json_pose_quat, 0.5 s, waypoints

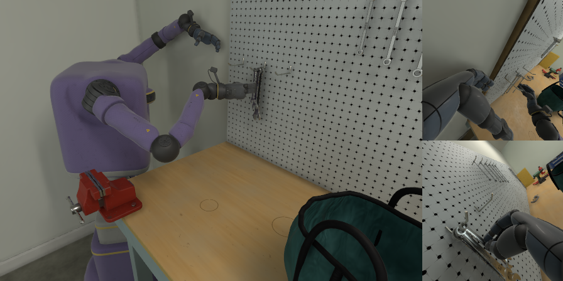R 613 -243 350, 87 48 -8, 49 -87 5, 0, tips 17 35 105, 26 44 106, 7 44 106. L 483 29 475, -12 -85 -51, -98 1 21, 83, tips 17 11 104, 26 -92 107, 7 -92 107. Camera 255 -1246 620, 17 88 -43, 98 -19 0
{"right": {"position": [0.613, -0.243, 0.350], "rotation": [0.153, -0.706, -0.202, -0.661], "gripper": 0.000, "thumb": [0.017, 0.035, 0.105], "index": [0.026, 0.044, 0.106], "middle": [0.007, 0.044, 0.106]}, "left": {"position": [0.483, 0.029, 0.475], "rotation": [0.409, 0.648, -0.580, 0.274], "gripper": 0.083, "thumb": [0.017, 0.011, 0.104], "index": [0.026, -0.092, 0.107], "middle": [0.007, -0.092, 0.107]}}

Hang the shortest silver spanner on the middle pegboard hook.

{"right": {"position": [0.614, -0.242, 0.348], "rotation": [0.153, -0.707, -0.203, -0.660], "gripper": 0.051, "thumb": [0.017, 0.007, 0.106], "index": [0.026, 0.073, 0.107], "middle": [0.007, 0.073, 0.107]}, "left": {"position": [0.483, 0.028, 0.475]}}
